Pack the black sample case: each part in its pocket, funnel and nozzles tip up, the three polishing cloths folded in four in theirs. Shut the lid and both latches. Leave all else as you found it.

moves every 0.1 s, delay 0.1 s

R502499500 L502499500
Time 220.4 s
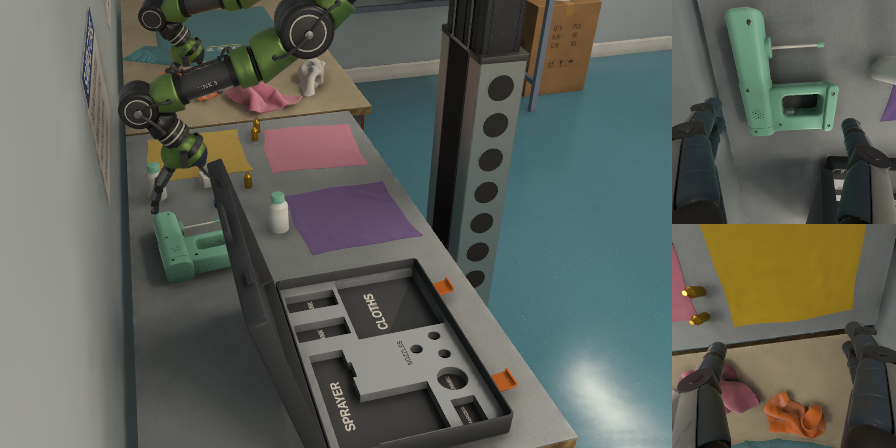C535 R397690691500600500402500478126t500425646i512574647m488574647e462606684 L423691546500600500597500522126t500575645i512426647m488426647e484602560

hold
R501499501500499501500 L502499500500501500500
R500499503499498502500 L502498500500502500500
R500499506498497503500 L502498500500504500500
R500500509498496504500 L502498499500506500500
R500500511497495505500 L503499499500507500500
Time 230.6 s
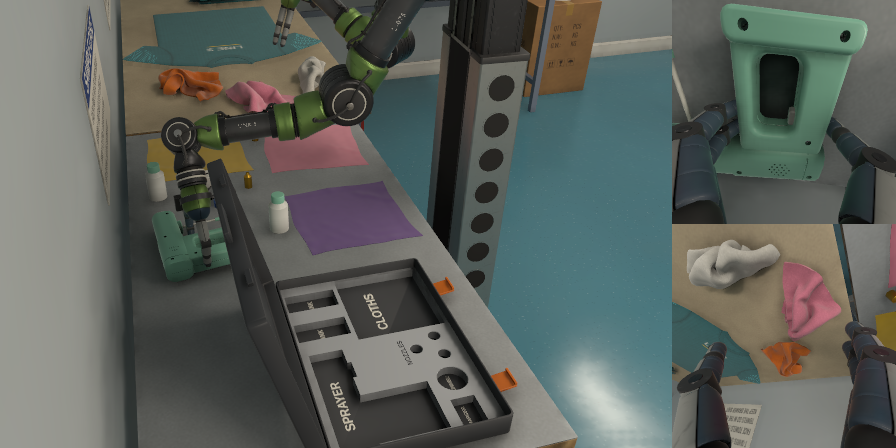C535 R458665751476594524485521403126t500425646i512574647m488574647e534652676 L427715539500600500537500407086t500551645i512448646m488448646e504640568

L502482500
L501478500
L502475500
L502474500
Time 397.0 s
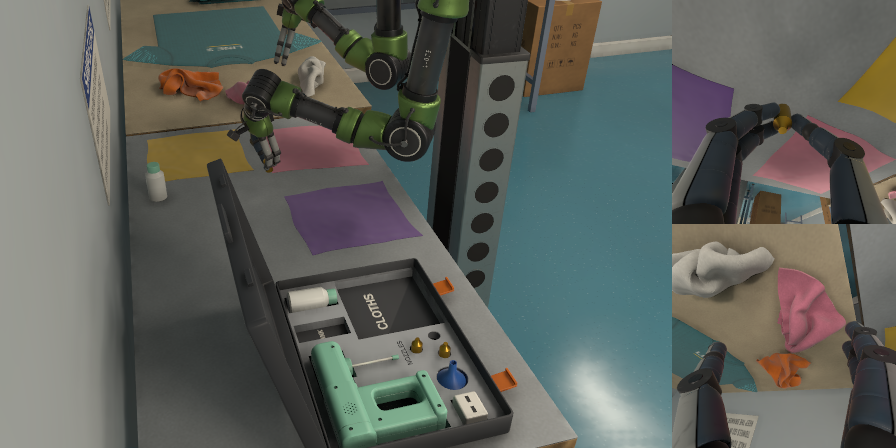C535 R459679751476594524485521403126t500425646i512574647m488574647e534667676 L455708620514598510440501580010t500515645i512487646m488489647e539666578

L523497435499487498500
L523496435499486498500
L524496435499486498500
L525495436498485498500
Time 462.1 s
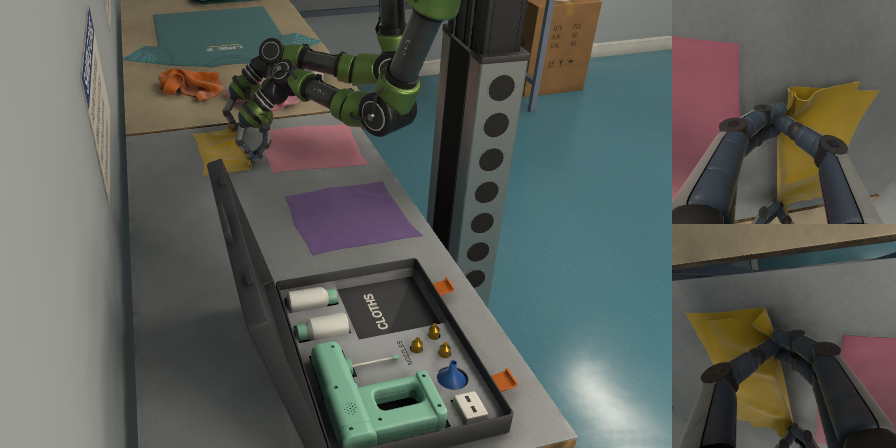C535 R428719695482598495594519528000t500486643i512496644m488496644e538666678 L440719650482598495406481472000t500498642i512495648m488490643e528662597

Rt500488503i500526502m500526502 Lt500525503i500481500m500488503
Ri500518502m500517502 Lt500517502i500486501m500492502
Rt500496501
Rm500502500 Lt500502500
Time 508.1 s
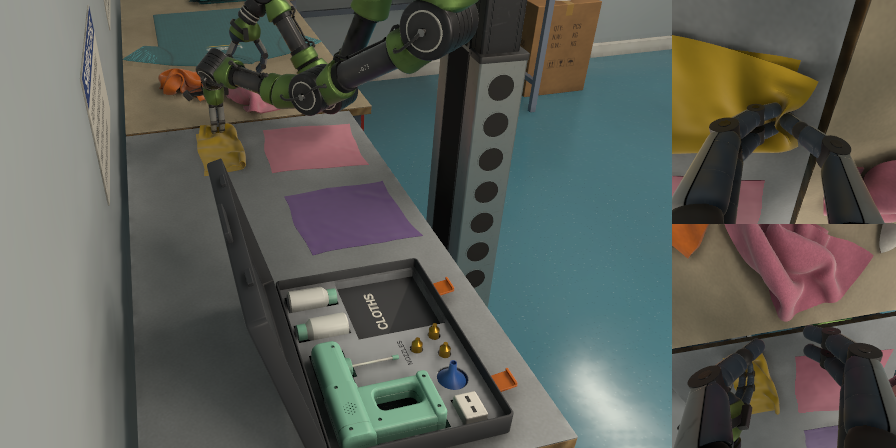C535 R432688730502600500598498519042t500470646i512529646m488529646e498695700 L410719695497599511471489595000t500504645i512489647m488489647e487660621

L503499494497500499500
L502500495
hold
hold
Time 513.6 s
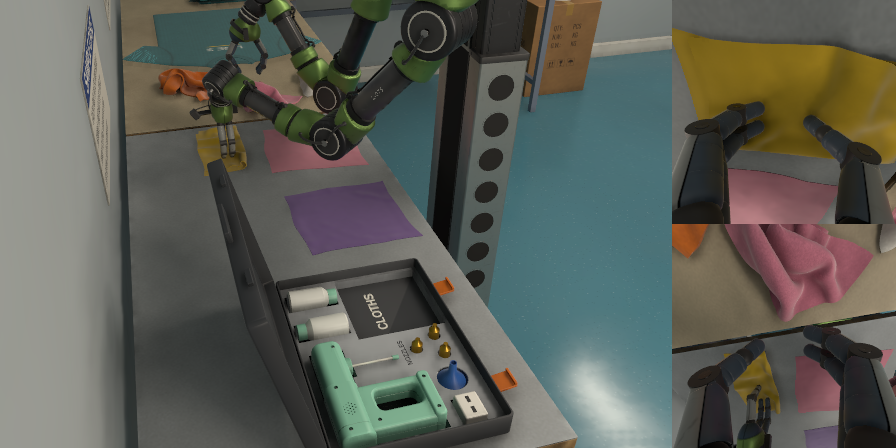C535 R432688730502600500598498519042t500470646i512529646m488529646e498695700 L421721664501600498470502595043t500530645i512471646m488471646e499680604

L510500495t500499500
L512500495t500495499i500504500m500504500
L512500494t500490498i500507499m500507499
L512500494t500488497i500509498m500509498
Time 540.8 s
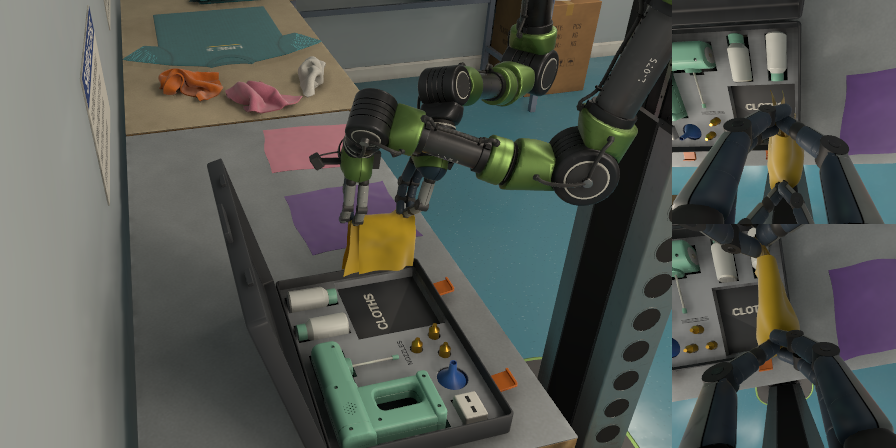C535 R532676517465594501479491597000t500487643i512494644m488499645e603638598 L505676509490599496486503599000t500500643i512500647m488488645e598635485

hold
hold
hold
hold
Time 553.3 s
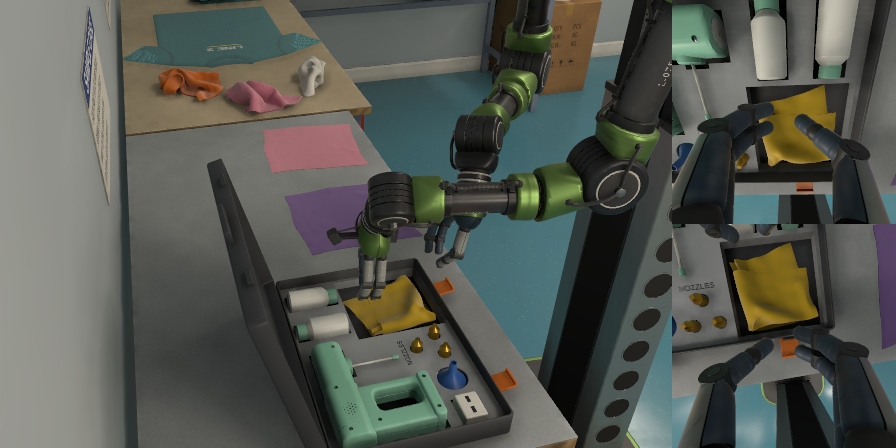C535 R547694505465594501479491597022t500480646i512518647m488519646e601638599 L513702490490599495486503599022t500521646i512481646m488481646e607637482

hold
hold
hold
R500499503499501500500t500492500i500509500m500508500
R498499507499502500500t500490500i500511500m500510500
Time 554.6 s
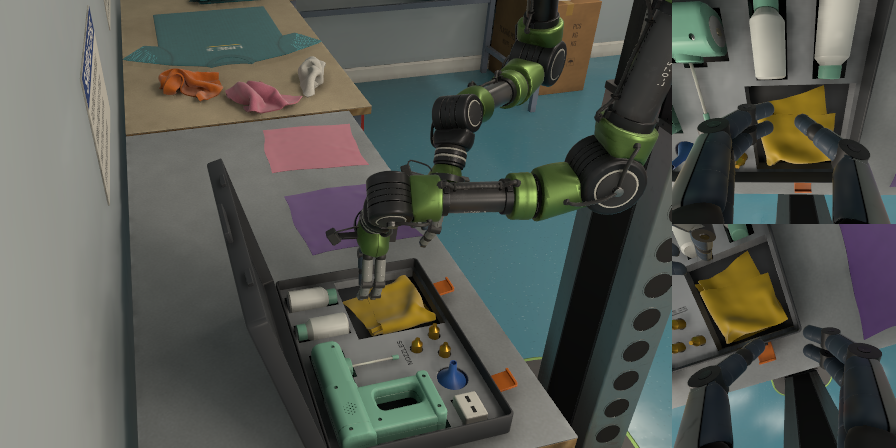C535 R541692523474597498498501600042t500470646i512529647m488529646e609636607 L512703491492599494484505599022t500521646i512481646m488481646e606637482

R480497549495518495500 L494515511489491493500
R480498548496519495500 L494517512488490493500
R480500546497519495500 L494517512487489493500
R480502544498520496500 L494518512487489493500
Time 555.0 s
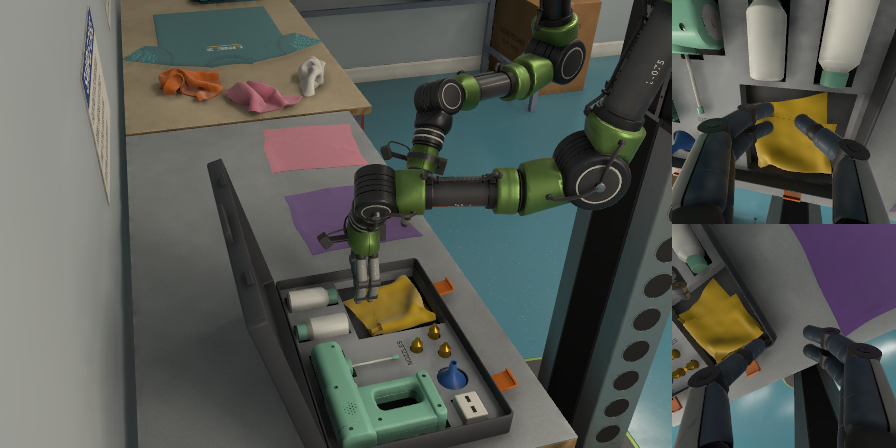C535 R534691538480598497518507598042t500470646i512529647m488529646e618634606 L511708494501598481475518595022t500521646i512481646m488481646e601636483

R480503543499520496500 L494518511489490493500
R481504543499520496500 L495517509491492494500
R481504543499520497500 L497516506494495496500
R480504543500520497500 L499515504
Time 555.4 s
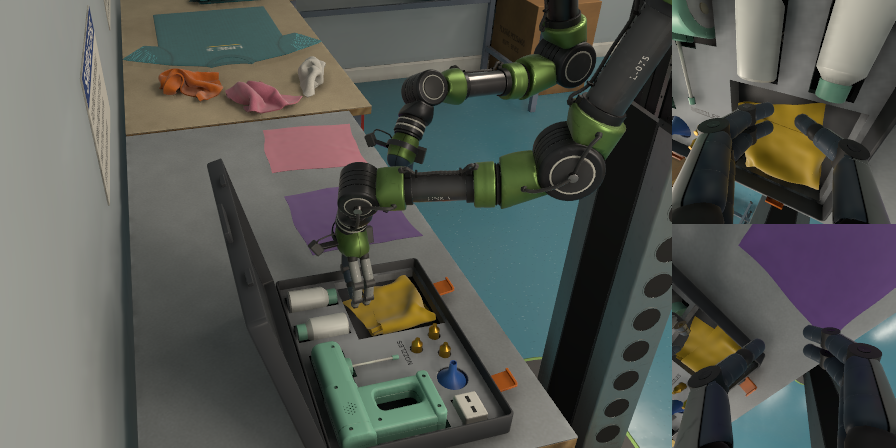C535 R527692552485599498539507592042t500470646i512529647m488529646e622634601 L509714497511595470468532589022t500521646i512481646m488481646e592634486

R480504542500520497500 L501514502498499500500
R480503542500520497500 L501512501
R480503542500521496500 L502508501
R480504542500521496500 L503505501
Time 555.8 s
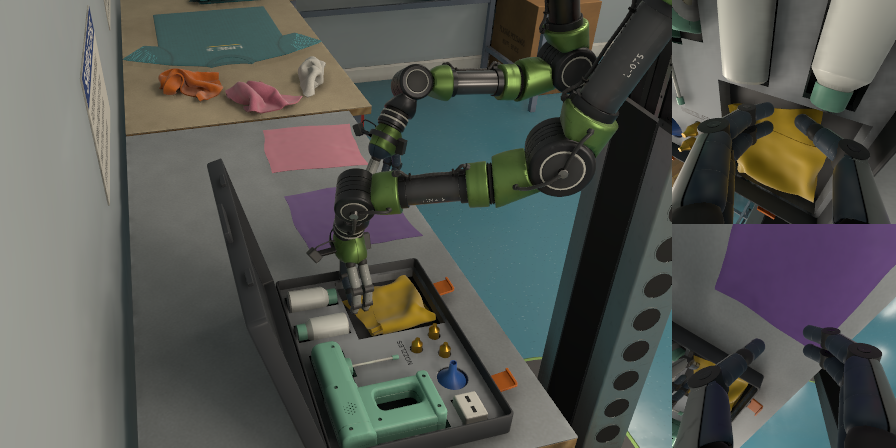C535 R520693566489599500558506581042t500470646i512529647m488529646e622635596 L508718497512594468467534588022t500520646i512481646m488481646e589633487

R480504542499520496500 L506503503t500501500
R480504542499520497500 L509503504
R480504542500520497500 L511502505t500503501
R480504542500520497500 L512502506
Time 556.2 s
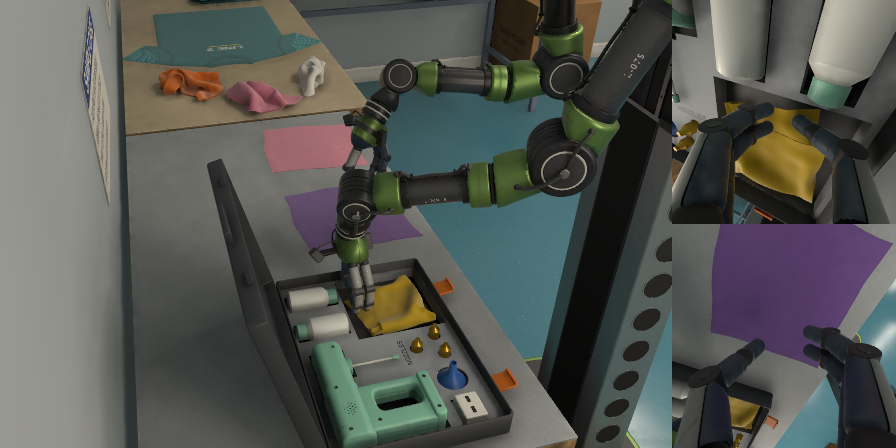C535 R513695579493600501575504566042t500470646i512529647m488529646e618636591 L509719498512594468466534588019t500517644i512481646m488481646e590633488

R480503542500520496500 L512501506t500505502
R480503542499520496500 L511501505
R481503540500519497500 L509500504t500506502
R483503536500517497500 L506497502
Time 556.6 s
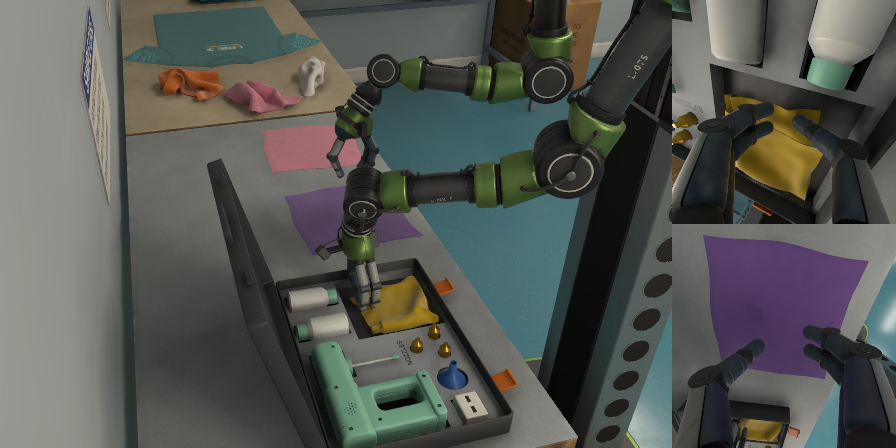C535 R507696592498600501588501548042t500470646i512529647m488529646e610637589 L512718500512594468466534588020t500518645i512481646m488481646e593634488

R486502531500515498500 L504492501t500506502
R488501525500512498500 L503487500
R492501518500509498500 L502486500t500504501
R495500512500506499500 L502488500t500499499
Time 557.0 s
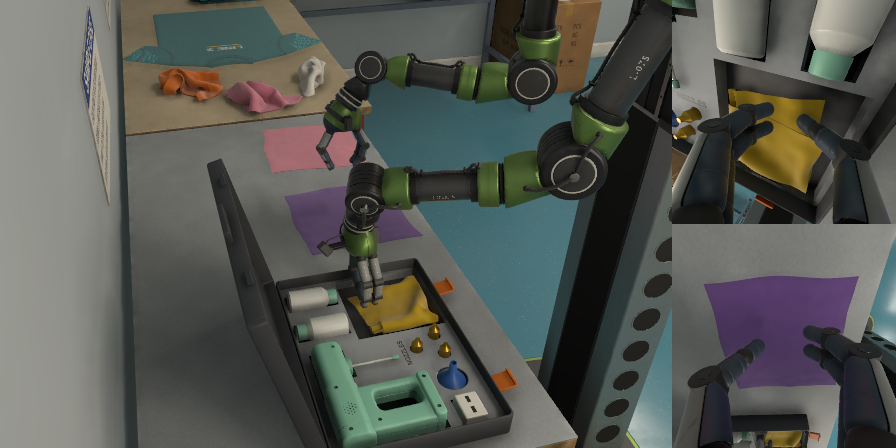C535 R502697602501600500594499533042t500470646i512529647m488529646e603638589 L513716501512594468466534588025t500523647i512481646m488481646e594635488

R498500507 L502492499t500497499
hold
hold
Lt500499500
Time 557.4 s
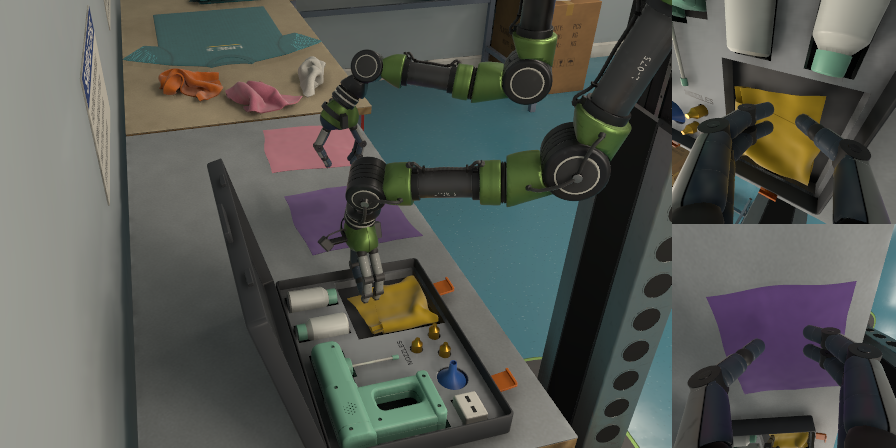C535 R501697604502600500596498529042t500470646i512529647m488529646e601638589 L514714501512594468467534588023t500521646i512481646m488481646e595635487

L500499500
hold
L501499500
L506499501
L512499502
L520499504
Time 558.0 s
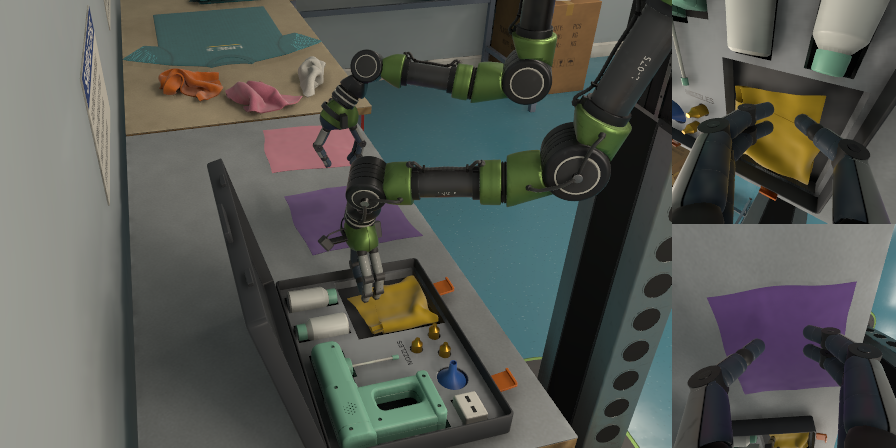C535 R500697605502600500596498529042t500470646i512529647m488529646e601638589 L514714501512594468467534588022t500521646i512481646m488481646e596635487

L527500506
L525503505
L520506504
L512510502
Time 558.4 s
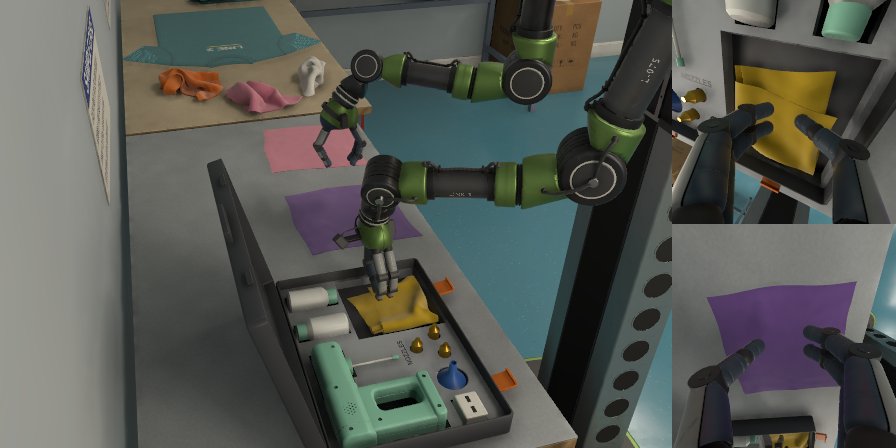C535 R501697605502600500596498529042t500470646i512529647m488529646e601638589 L521714503512594468467534588022t500521646i512481646m488481646e602636487

L507513501
L502512500
L500508500
L498505498
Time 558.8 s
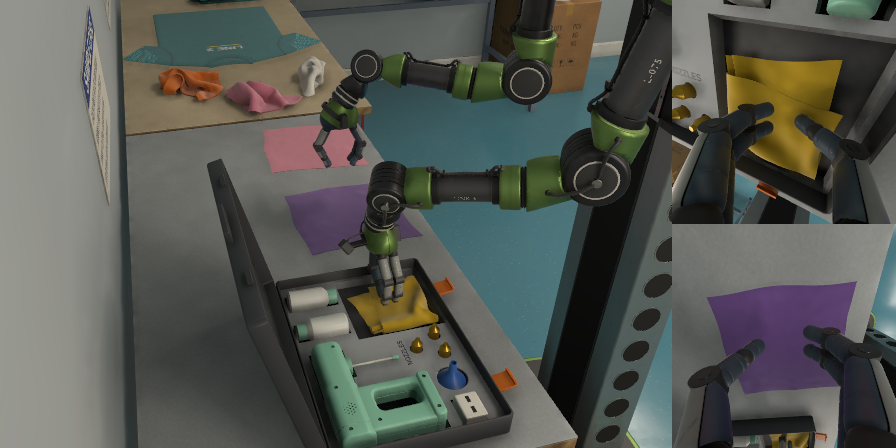C535 R500697604502600500596498529042t500470646i512529647m488529646e600638589 L523718503512594468467534588022t500520646i512481646m488481646e604637487

L496503496
L493502494
L491502493t500503501
L490502493
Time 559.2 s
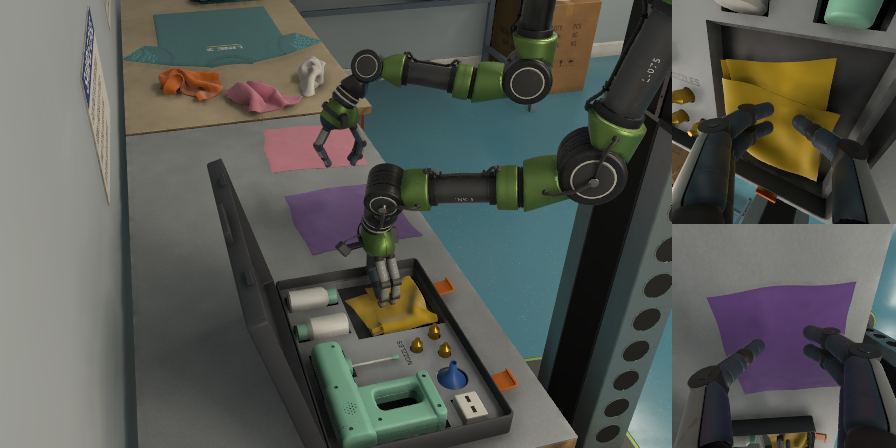C535 R501697605502600500596498529042t500470646i512529647m488529646e600638589 L521718502512594468467534588020t500518645i512481646m488481646e602636487

L490501493t500504501
L490501493t500505501
L491501492
L491501493t500505502
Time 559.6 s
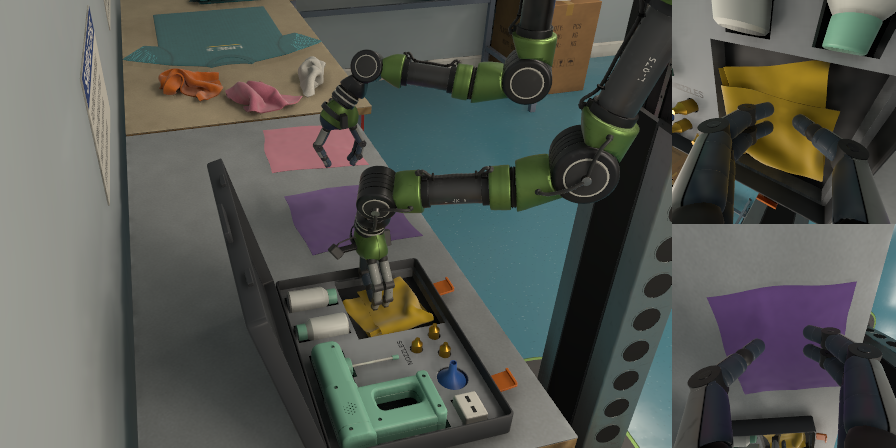C535 R500697605502600500596498529042t500470646i512529647m488529646e600638589 L518718500512594468467534588020t500518645i512481646m488481646e599636487

L491501493t500505502
L493500495t500505502
L496498496t500505502
L499493497t500505502
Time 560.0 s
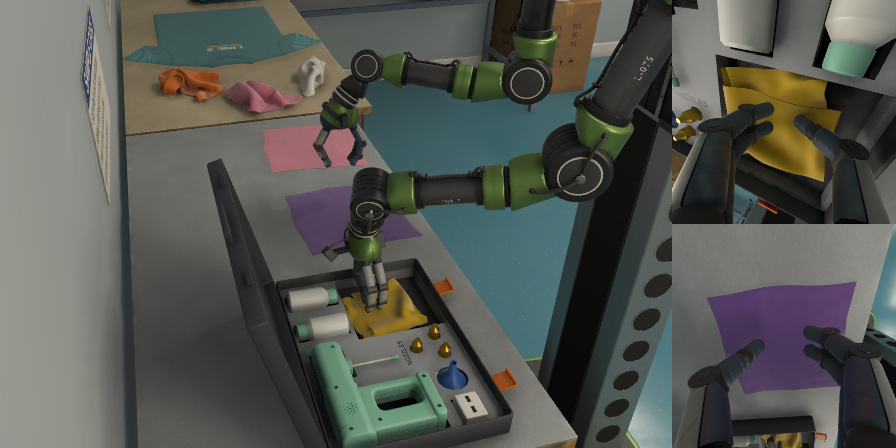C535 R501697605502600500596498529042t500470646i512529647m488529646e600638589 L515718499512594468467534588021t500520645i512481646m488481646e596635487

L500488498
L500486499
L501487500t500499499
L501491500t500497498
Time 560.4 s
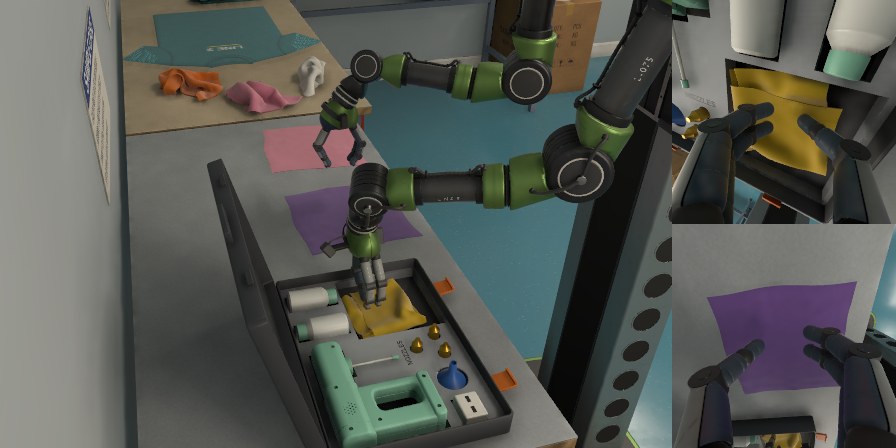C535 R500697604502600500596498529042t500470646i512529647m488529646e600638589 L515715498512594468467534588026t500524647i512481646m488481646e597635487

Lt500497499
hold
Lt500499500
hold
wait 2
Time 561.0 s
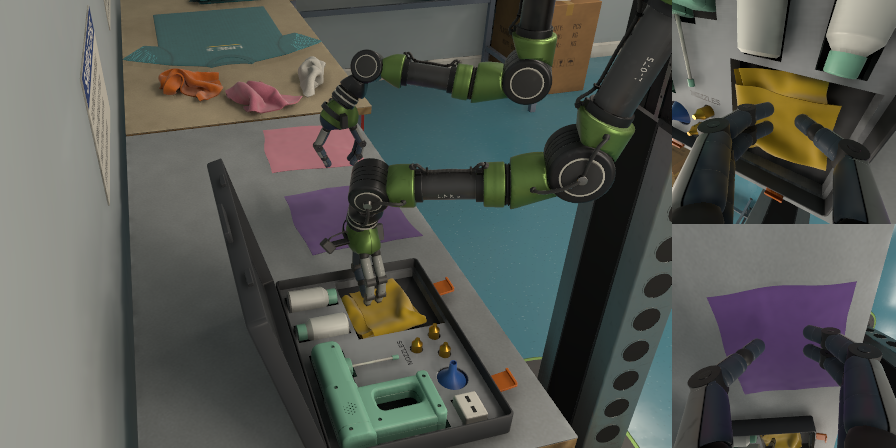C535 R500697604502600500596498529042t500470646i512529647m488529646e601638589 L515713498512594468467534588022t500521646i512481646m488481646e597635487

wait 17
L504500498
L507501497
L508504496
L508508497
L505512498
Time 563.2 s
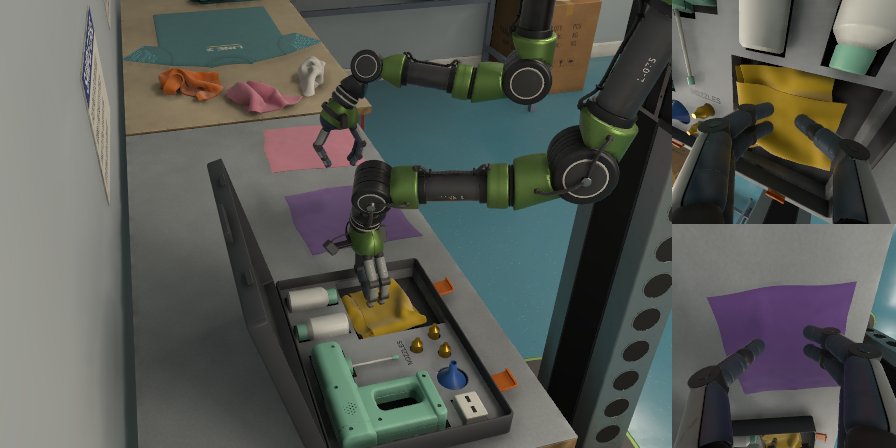C535 R500697605502600500596498529042t500470646i512529647m488529646e601638589 L516714497512594468467534588022t500521646i512481646m488481646e598636486

L504513498
L502510499
L502507501
L505503503
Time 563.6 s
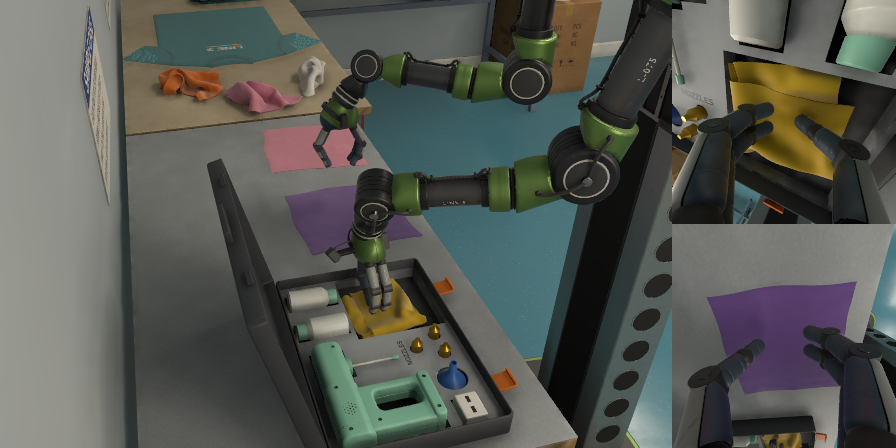C535 R500697604502600500596498529042t500470646i512529647m488529646e601638589 L517718497512594468466534588022t500520645i512481646m488481646e599636486

L508502504
L510502506
L511501507
L511501507t500503501
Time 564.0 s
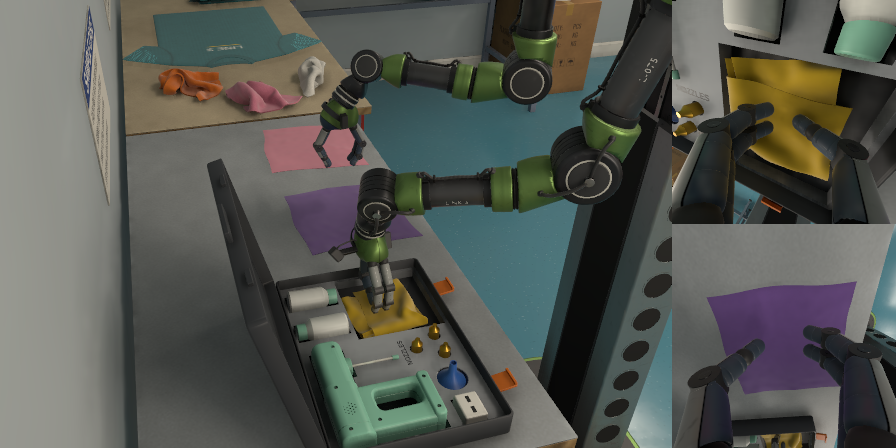C535 R500697604502600500596498529042t500470646i512529647m488529646e600638589 L519718499512594468466534588020t500518645i512481646m488481646e600636486

L511501507t500504501
L509500505
L506497503
L504492502t500505502
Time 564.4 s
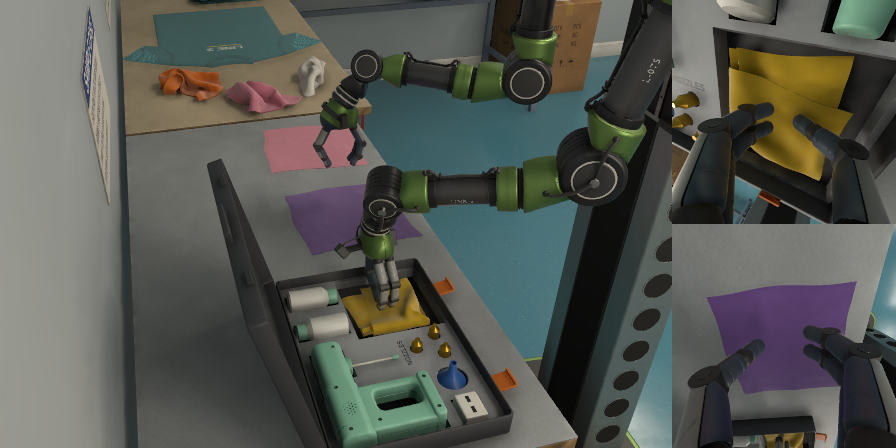C535 R500697604502600500596498529042t500470646i512529647m488529646e600638589 L521718501512594468466534588021t500519645i512481646m488481646e602636486

L503487501
L502486500
L502487500t500499499
L501491500t500498499
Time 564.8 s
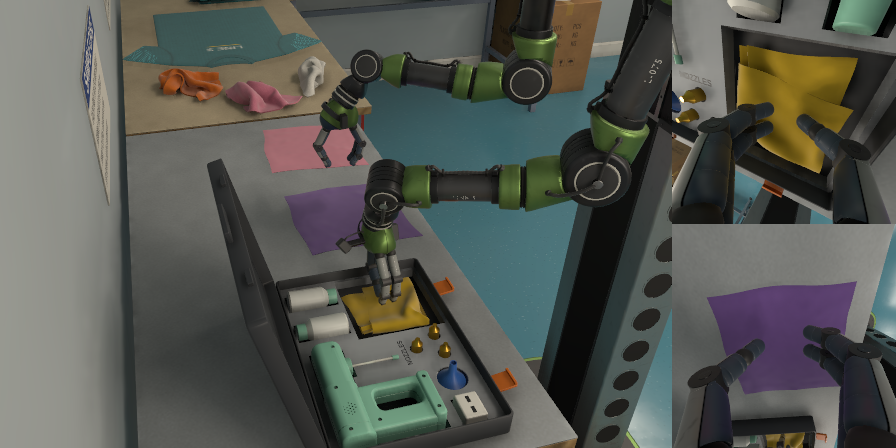C535 R500697604502600500596498529042t500470646i512529647m488529646e600638589 L522715501512594468467534588025t500523647i512481646m488481646e604637486

Lt500498499
hold
Lt500499500
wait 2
L504499501502500501500t500507500i500493500m500493500
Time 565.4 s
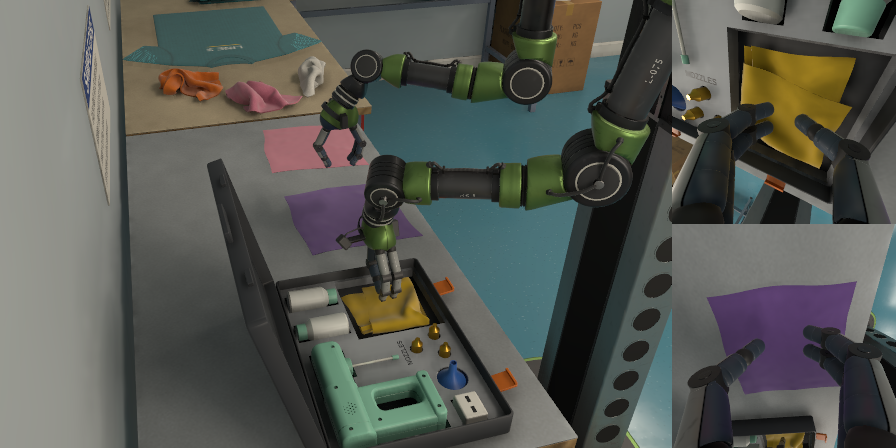C535 R500697604502600500596498529042t500470646i512529647m488529646e600638589 L522713501512594468467534588022t500521646i512481646m488481646e604637486

L508498503505501502500
L515497507509502503500
L521497510513504504500t500502500
L525496513516504505500
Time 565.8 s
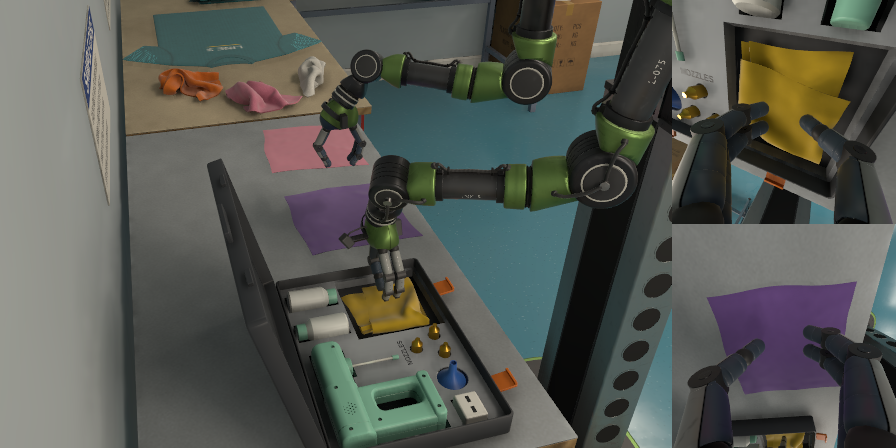C535 R500697605502600500596498529042t500470646i512529647m488529646e600638589 L524713502510595472467530589035t500527646i512475646m488475646e607637485

L527496514517505505500
L526496513516504505500
L524498512514504504500
L518503509511503503500
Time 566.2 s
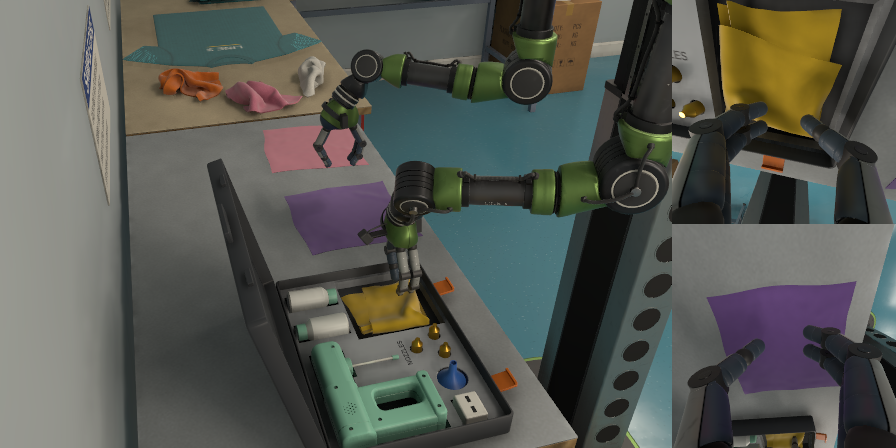C535 R501697604502600500596498529042t500470646i512529647m488529646e600638589 L531712507504599488470512595036t500527646i512474646m488474646e618638483

L512508506
L507511503
L504513501
L503514500
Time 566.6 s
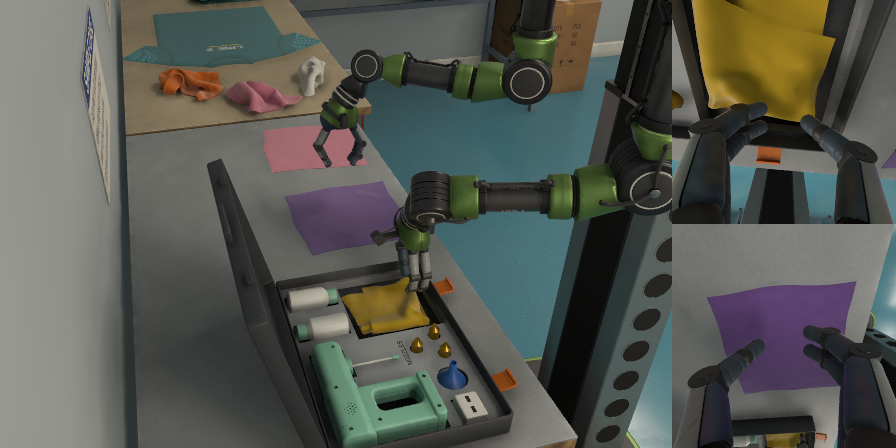C535 R500697604502600500596498529042t500470646i512529647m488529646e600638589 L536713510501600498473503596036t500527646i512474646m488474646e623638482

L502513500
L502510500
L500507500
L496504499
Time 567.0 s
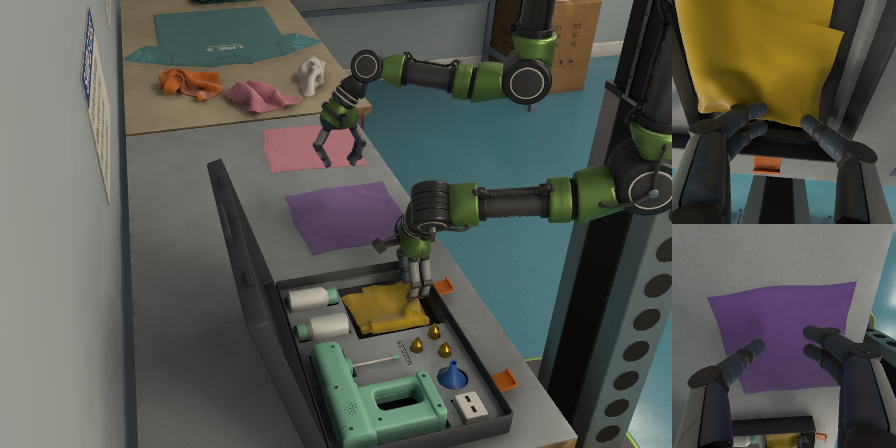C535 R500697604502600500596498529042t500470646i512529647m488529646e600638589 L536718510501600498473502596036t500527646i512474646m488474646e623638482

L492502498
L488500497
L486499496
L486499495
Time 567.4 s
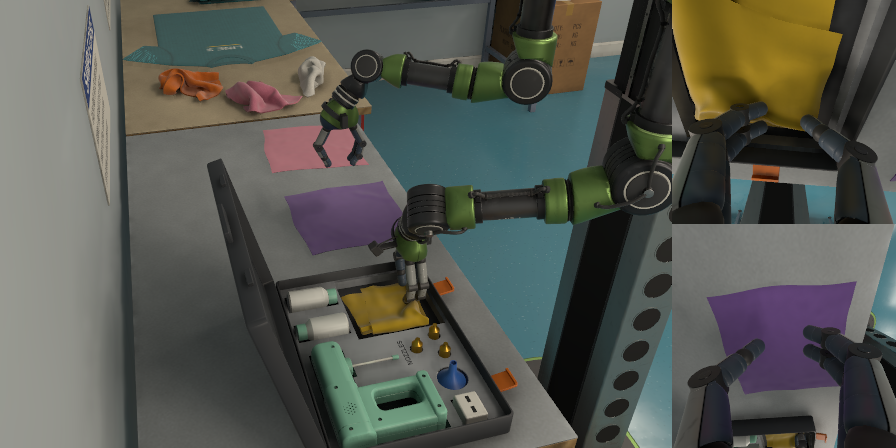C535 R500697604502600500596498529042t500470646i512529647m488529646e600638589 L534719509501600498473502596036t500527646i512474646m488474646e620638483

L486499495
L485499495
L485500496
L485500496
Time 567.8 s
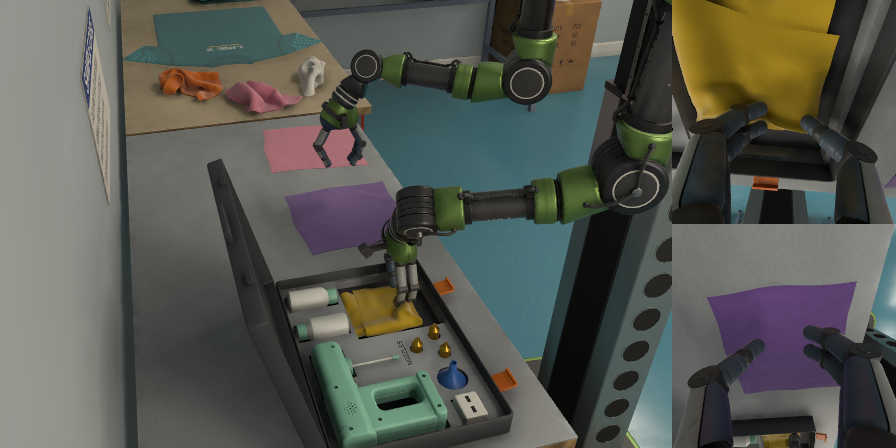C535 R500697604502600500596498529042t500470646i512529647m488529646e600638589 L529719508501600498473502596036t500527646i512474646m488474646e616638483

L485499496
L486496495
L487493496
L489488496
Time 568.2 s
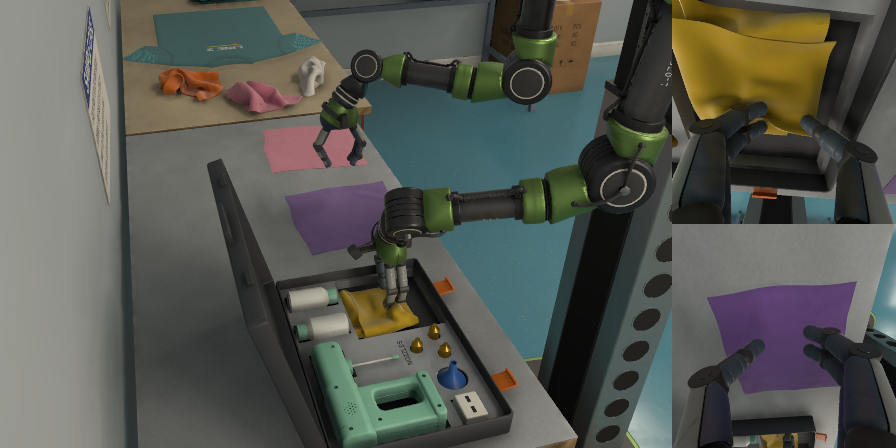C535 R500697604502600500596498529042t500470646i512529647m488529646e600638589 L524719507501600498473502596036t500527646i512474646m488474646e611638483

L491483497
L492479497
L493479498
L494482498
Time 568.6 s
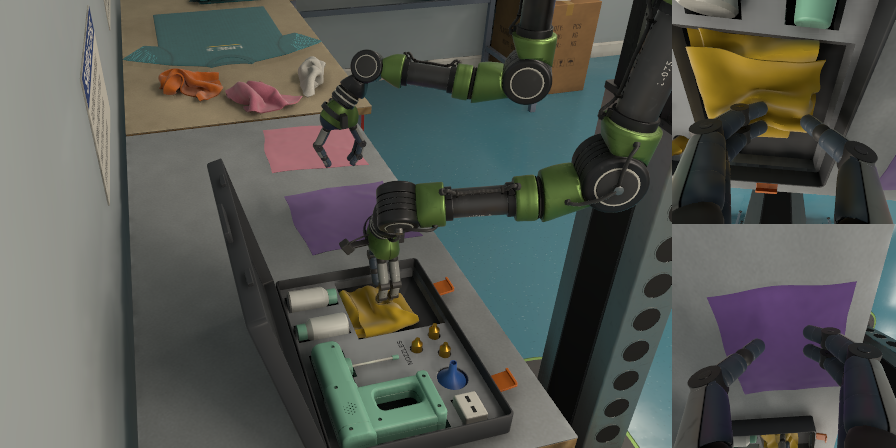C535 R500697604502600500596498529042t500470646i512529647m488529646e600638589 L521714505501600498473502596036t500527646i512474646m488474646e609638484

L496486499
hold
hold
L501498499
